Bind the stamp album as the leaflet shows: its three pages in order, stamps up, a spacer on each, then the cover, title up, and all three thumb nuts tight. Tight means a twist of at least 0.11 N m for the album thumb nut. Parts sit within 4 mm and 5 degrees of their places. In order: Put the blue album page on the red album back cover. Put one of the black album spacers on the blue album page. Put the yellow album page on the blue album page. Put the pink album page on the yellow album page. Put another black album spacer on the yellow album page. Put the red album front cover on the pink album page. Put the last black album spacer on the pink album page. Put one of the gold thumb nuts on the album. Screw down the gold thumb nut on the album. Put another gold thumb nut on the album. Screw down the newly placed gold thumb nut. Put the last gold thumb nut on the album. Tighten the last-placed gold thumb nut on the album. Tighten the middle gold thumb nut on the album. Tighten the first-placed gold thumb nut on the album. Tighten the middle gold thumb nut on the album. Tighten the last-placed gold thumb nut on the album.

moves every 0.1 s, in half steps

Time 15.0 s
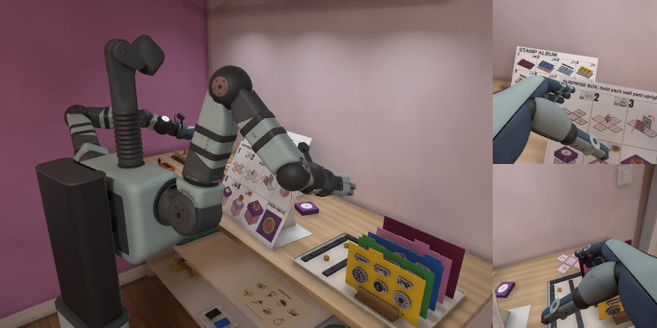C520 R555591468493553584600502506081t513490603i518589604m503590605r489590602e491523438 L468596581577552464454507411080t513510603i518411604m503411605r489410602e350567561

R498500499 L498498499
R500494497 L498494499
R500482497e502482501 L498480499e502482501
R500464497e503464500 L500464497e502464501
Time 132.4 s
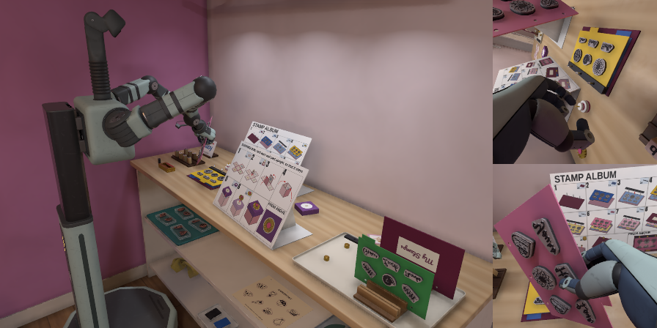C520 R451612652467567567594524523003t513530605i518547605m503546605r490543602e462541558 L441638717525595517449498586014t514480590i514441592m505464562r491466555e380554693

L498498495
L498498495
hold
R501500498501502503500
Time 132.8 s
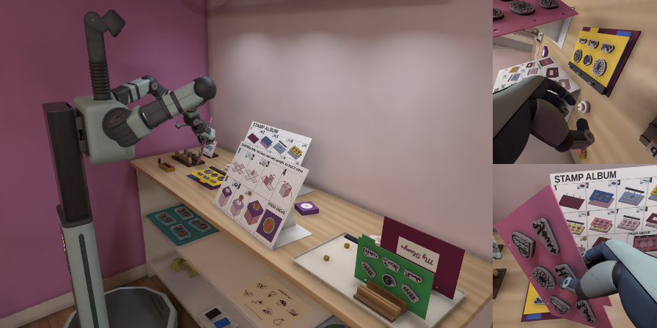C520 R451612652467567567594524523003t513530605i518547605m503546605r490543602e462541558 L441638717525595517449498586014t514480590i514441592m505464562r491466555e380554693

R503510503509510510500
R503522510517518517500
R504528512522524522500
R504528512522524522500t500531484i498481490
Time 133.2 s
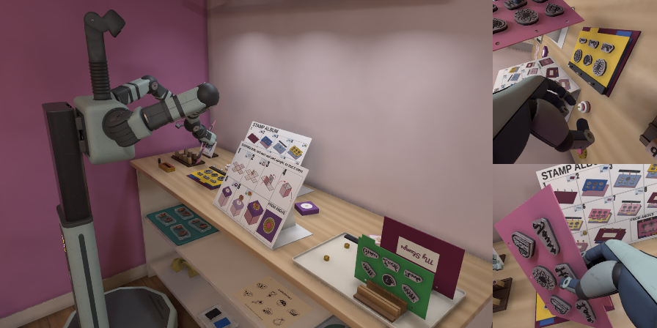C520 R452616655469554578593534513003t513530605i518547605m503546605r490543602e464546559 L441638717525595517449498586014t514480590i514441592m505464562r491466555e380554693

R502528512522524522500
R500528511522526522500
R500528511520526521500
R498526510520526521500
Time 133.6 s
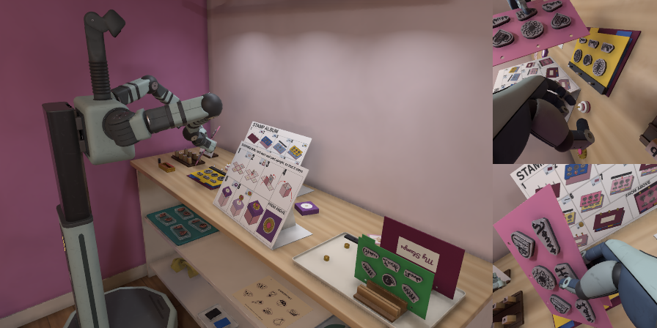C520 R453622658478538590588547502003t513530605i518546605m503546605r490543602e467556561 L441638717525595517449498586014t514480590i514441592m505464562r491466555e380554693

R497524512519526523500
R496524511517526522500
R494524509517528522500e501550520
R493524508517528522500
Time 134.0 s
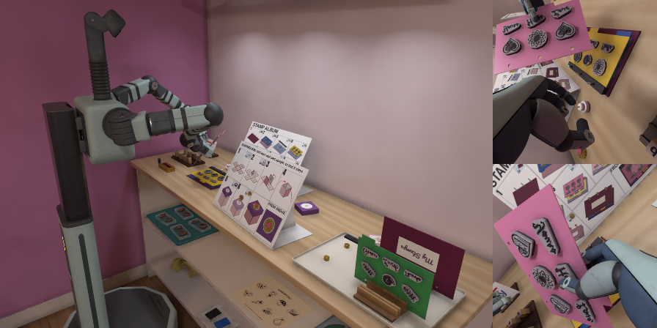C520 R453626661491523597579561492003t513530605i518546605m503546605r490543602e467565566 L441638717525595517449498586014t514480590i514441592m505464562r491466555e380554693

R493524506514528523500
R493522506514526523500
R493520508514528523500
R493518508512528524500
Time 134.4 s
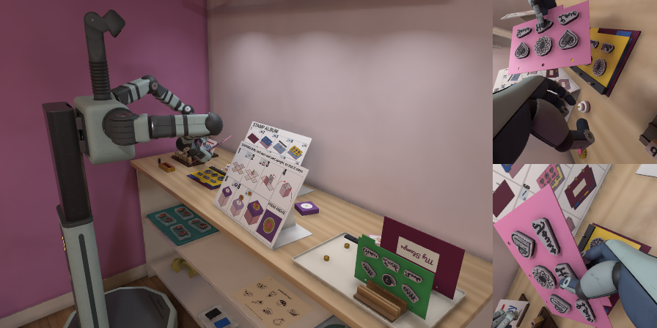C520 R452631663508513599565575485003t513530605i518546605m503546605r490543602e466575570 L441638717525595517449498586014t514480590i514441592m505464562r491466555e380554693

R491518505512528524500
R491518505512528524500
R490516504510528523500
R491514505509528525500
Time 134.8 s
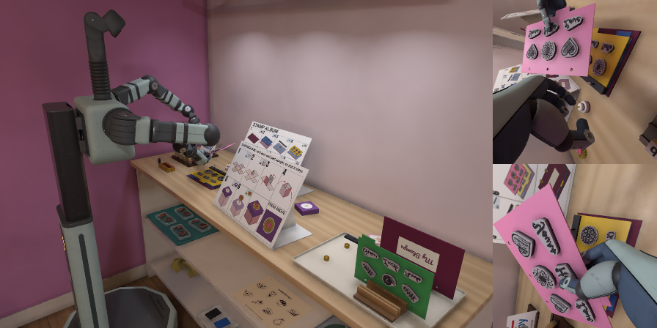C520 R451635665526508596546586480003t513530605i518546605m503546605r490543602e463585575 L441638717525595517449498586014t514480590i514441592m505464562r491466555e380554693

R490512504509528525500e478558517
R490512503509528525500
R491512501509528525500
R492510503509528525500
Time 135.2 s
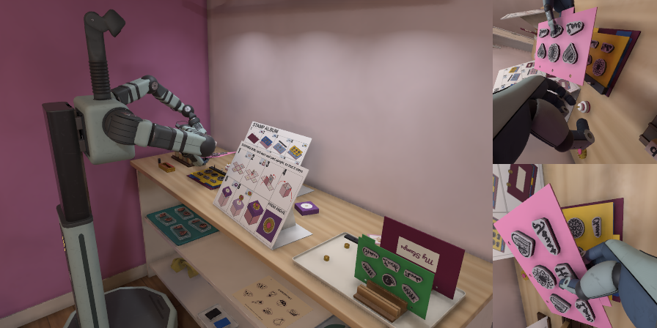C520 R451638666544509590525595479003t513530605i518546605m503546605r490543602e458597578 L441638717525595517449498586014t514480590i514441592m505464562r491466555e380554693

R492508503508528527500
R492512503507526526500
R493528501506522522500
R494542500506518517500
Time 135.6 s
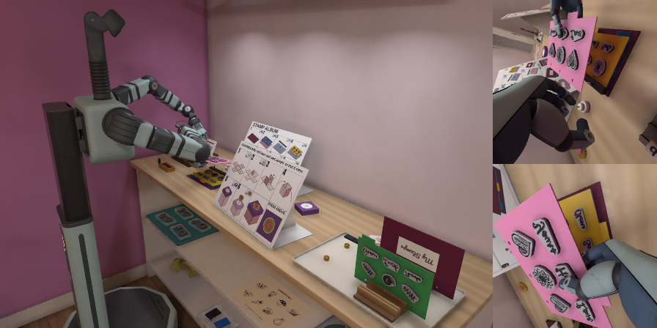C520 R450643667557514581504598481003t513530605i518546605m503546605r490544602e453604582 L441639717525595517449498586014t514480590i514441592m505464562r491466555e380554693

R496548499504512510500
R499542497
R500524496
hold
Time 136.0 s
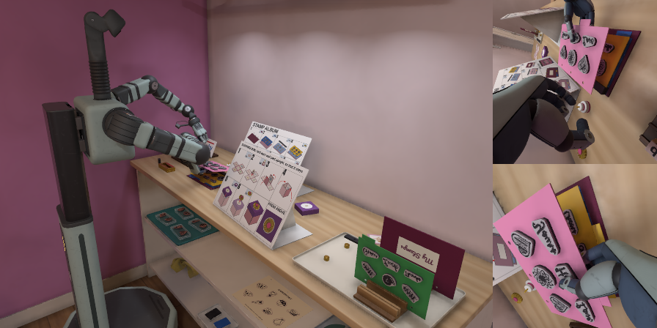C520 R450650667559514579500598482003t513530605i518546605m503546605r490544602e453606580 L441638717525595517449498586014t514480590i514441592m505464562r491466555e380554693

R499498497
hold
R499498497
hold
R499502497502500505500
R499508497503500510500
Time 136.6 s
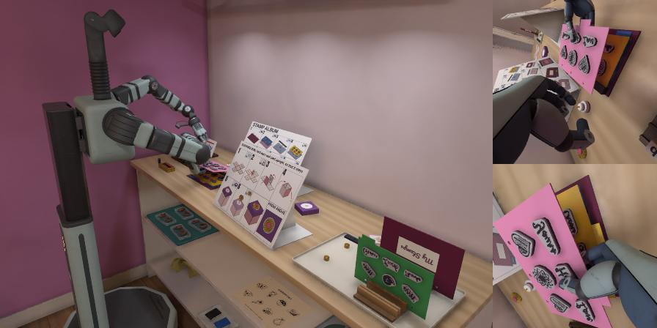C520 R450651667559515579499598482003t513530605i518546605m503546605r490544602e453605580 L441638717525595517449498586014t514480590i514441592m505464562r491466555e380554693

R499512497501500507500
R501514496
R501514498499500504500
R501512498498500506500
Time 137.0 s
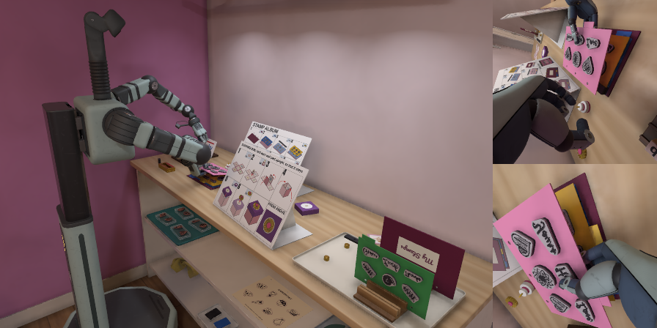C520 R450654667559517579495598482003t513530605i518546605m503546605r490544602e454605579 L441638717525595517449498586014t514480590i514441592m505464562r491466555e380554693

R499510497496500505500
R499508497496500505500
hold
R499500497499500502500
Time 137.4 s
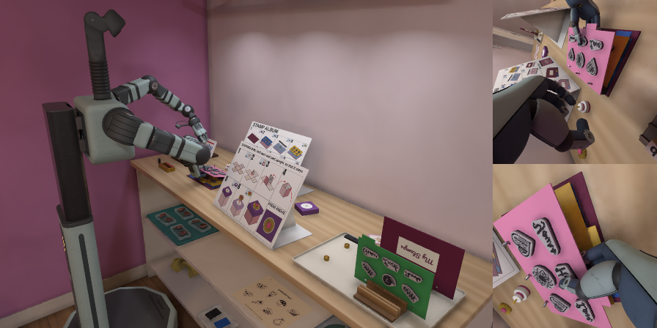C520 R450656667558521579492598480003t513530605i518546605m503546605r490544602e453606579 L441639717525595517449498586014t514480590i514441592m505464562r491466555e380554693

hold
hold
Rt500524489i498486493m500496498r501496498 L505480493498494499500
Rt500509497i499495498m500499499r500499499 L511460489496488499500
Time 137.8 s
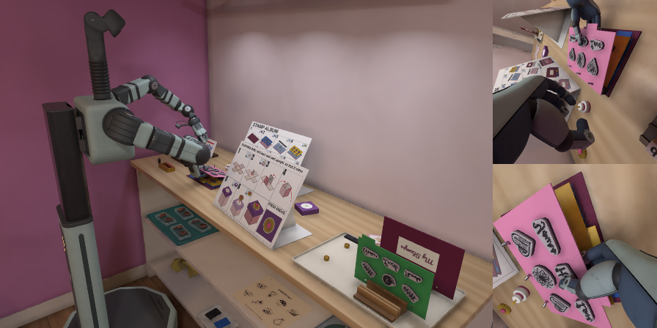C520 R450656667558522579491598480003t513530605i518547605m503546605r490544602e453606580 L441637717525595517448498585014t514480590i514441592m505464562r491466555e380553693

R500492496t500499500i501500500m500501500r500501500 L517438485494480498500
R500490496i502500500 L520424482494474498500
R499490493497500501500t500499500i501500500m500501500r500501500 L522412478493472497500
R494492489495498502500i500501500m500501500r500501500 L519406475493472497500
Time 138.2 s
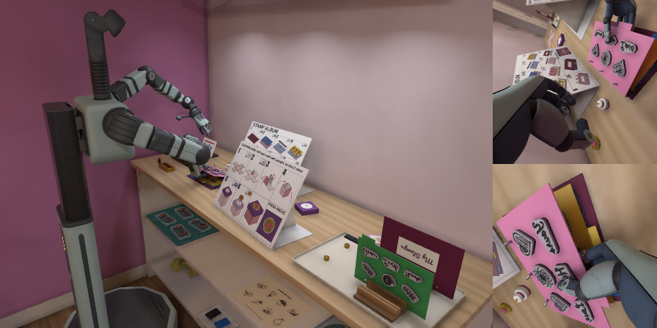C520 R450655667558522579491597479007t513528605i519549606m503547605r490545602e453606580 L446623714524596517434503575014t514480590i514441592m505464562r491466555e378540688

R484498476486496503500t499498500i500502500m500503500r500503500 L514410476494474498500
R476502464478494506500t499494499i500506499m500507500r500508500 L510420476494476498500
R470504458474492507500t499492500i500511499m500510500r500510500e490490524 L506438481496482499500
R471500454474492507500t500495500i499511499r500508500e511442532 L502456486496488499500
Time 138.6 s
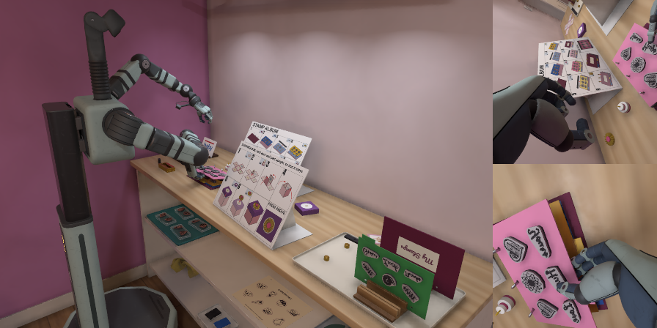C520 R446656661553535577488593466019t513523604i519555605m503554605r490552602e451607582 L448606709523596517422507562014t514480590i514441592m505464562r491466555e374528681

R478482448480488503500i498508499r500506500e531416519 L501478492498492499500
R491460447487484501500i499501500e542406497
R517434468492480499500i500497501e543396485
R545414495493476497500i500496501e539378479
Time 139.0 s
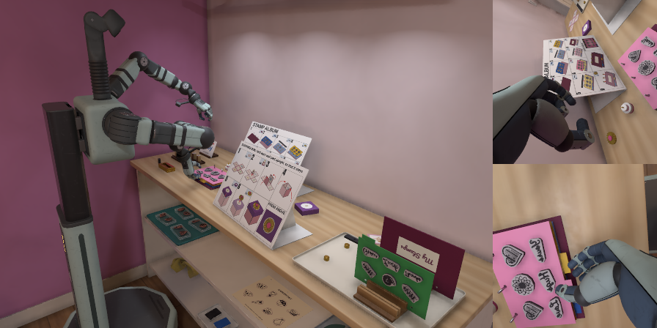C520 R443649652543543579493589455026t513521605i518561605m503558605r490558602e458588583 L448604709522596517420508559014t514480590i514441592m505464562r491466555e374526680

R558410506489464491500e531372471
R559416502484452485500i500498500e521380463
R555418498482446480500e509386463
R552416495478446478500e496392468
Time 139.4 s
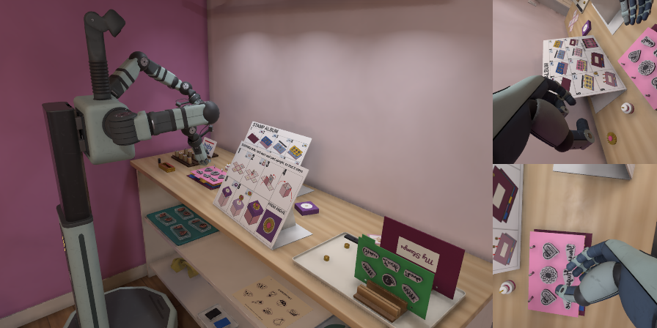C520 R455632653522549585517583448024t513521605i518558605m503558605r490558602e463562576 L449604709522596517420508560014t514480590i514441592m505464562r491466555e374526680

R546410493477446478500
R542406491475448477500
R539406488474448474500
R538404487474448474500e469420481 L499498497
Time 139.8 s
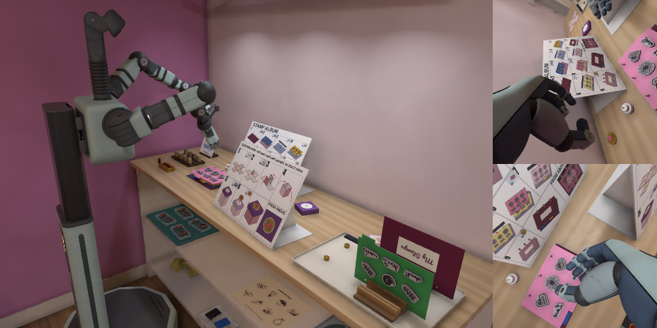C520 R464613652500562578551567447024t513521605i518557605m503558605r490558602e460544570 L448604709522596517420508560014t514480590i514441592m505464562r491466555e374526680

R534402486474450474500e462416482
R532398485474450474500e452416485
R528398483474450474500e451428489
R526398483474450472500
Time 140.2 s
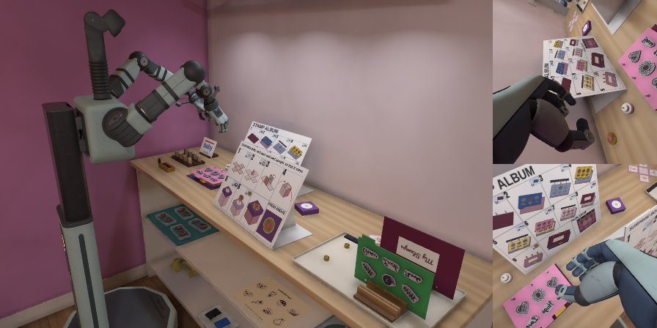C520 R471593648487577562580546460024t513521605i518557605m503558605r490558602e451527567 L448604709522596517420508560014t514480590i514441592m505464562r491466555e374526680

R524402484474452472500
R520412487476456475500
R515430489481466482500
R510452491486476488500
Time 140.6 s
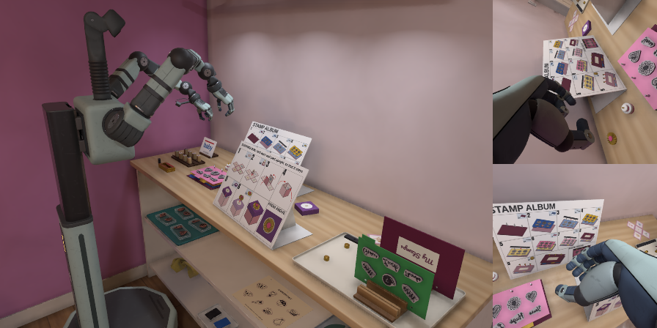C520 R475575645485589543595525481024t513521605i518557605m503558605r490558602e442518566 L448604709522596517420508560014t514480590i514441592m505464562r491466555e374526680

R505474493492488493500
hold
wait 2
R499500497
hold
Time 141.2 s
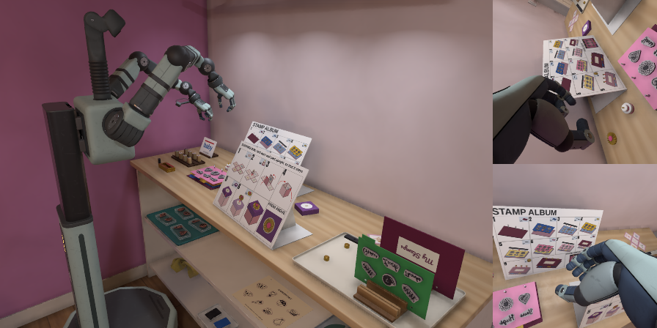C520 R476572645485591539597522486024t513521605i518557605m503558605r490558602e440516566 L448604709522596517420508560014t514480590i514441592m505464562r491466555e374526680

B500497500
B501493500
B501487500
B502481500
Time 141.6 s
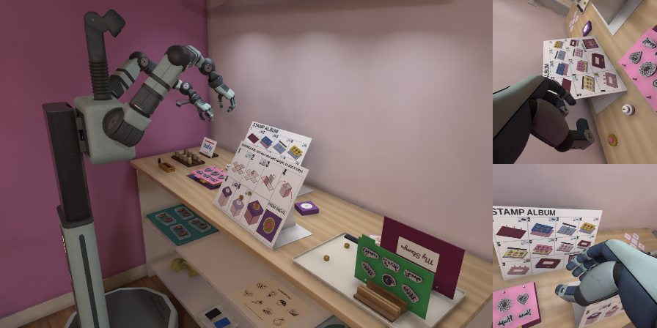C520 R477572643486591539597521486024t513521605i518557605m503558605r490558602e442516564 L450604707522596517420508560014t514480590i514441592m505464562r491466555e375526678

B502476501
B503471501
B503466500
B504461500
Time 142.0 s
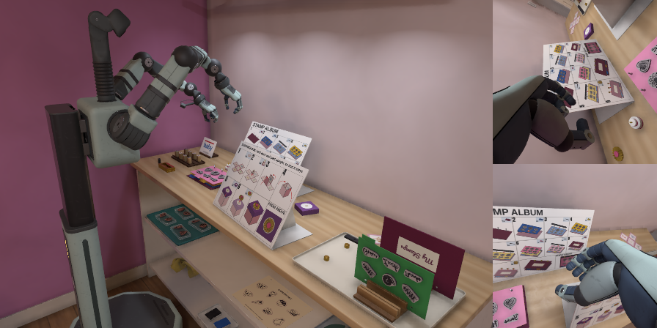C520 R485572634485591539597522486024t513521605i518557605m503558605r490558602e449516554 L457604698522596517420508559014t514480590i514441592m505464562r491466555e383526668

B504457501
B504452501
B504448501
B505444501
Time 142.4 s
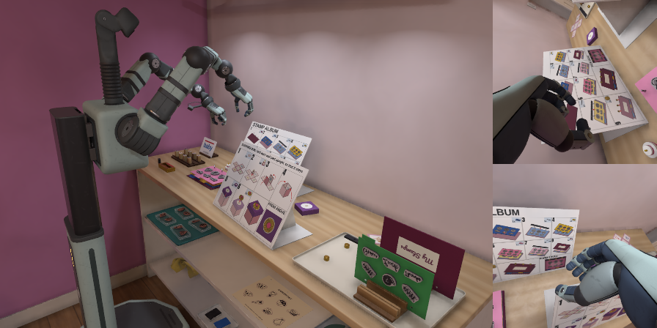C520 R495572621485591539597522486024t513521605i518557605m503558605r490558602e461516539 L467604685522596517420508559014t514480590i514441592m505464562r491466555e395526653

B506441501
B506437500
B506434500
B506432501
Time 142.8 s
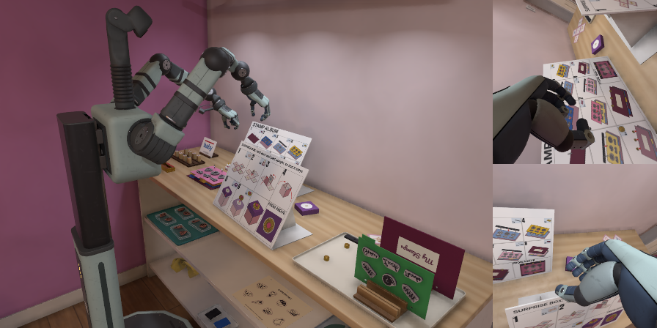C520 R514572598485591539597522486024t513521605i518557605m503558605r490558602e478516519 L486604662522596517420508559014t514480590i514441592m505464562r491466555e411526632

B506430501
B507428501
B507427501
B507426501
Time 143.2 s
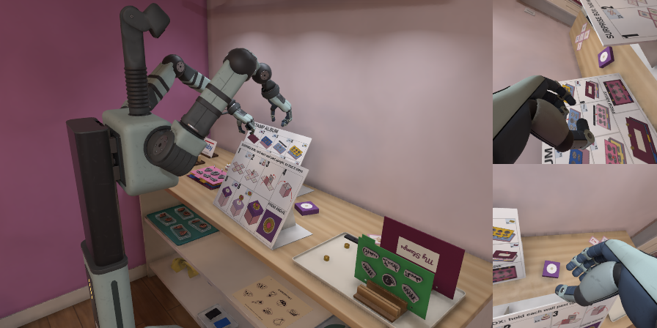C520 R532572575485591539597522486024t513521605i518557605m503558605r490558602e497516496 L504603639522596517420508559014t514480590i514441592m505464562r491466555e430526609

B507425501
B507425501
B507426501
B507426501
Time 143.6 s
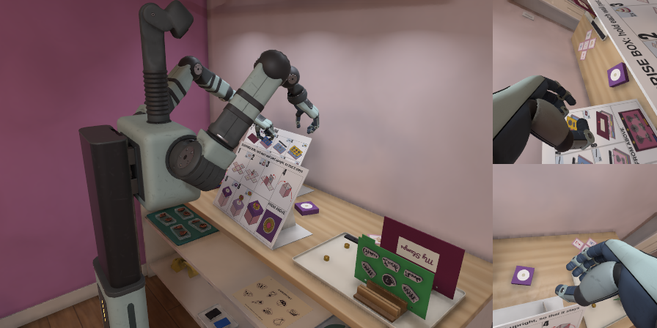C520 R552572551485591539597522487024t513521605i518557605m503558605r490558602e517516472 L524604614522596517419508559014t514480590i514441592m505464562r491466555e449526584

B507427501
B506428501
B506430501
B506433501
